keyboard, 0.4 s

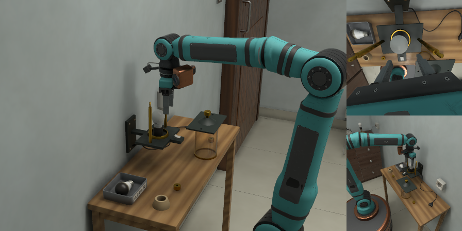R -9 682 1575, 0 100 0, 20 0 98, 64. Camera 1662, 1 41 91, 100 -1 0

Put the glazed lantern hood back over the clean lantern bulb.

> d77 f5 w40 q35
